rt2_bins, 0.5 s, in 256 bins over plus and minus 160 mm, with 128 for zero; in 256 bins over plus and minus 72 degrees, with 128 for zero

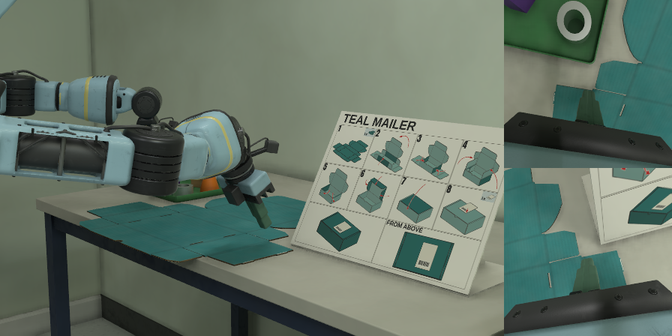R 724 -108 833, 49 8 -87, 18 -98 1, 0. L 664 323 833, 10 1 -100, 18 -98 0, 0. Base. Camera -49 -1476 1235, 47 86 -18, 88 -48 -1

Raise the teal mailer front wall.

0 146 130 121 128 125 129 255 138 134 122 128 127 129 254 128 128 128
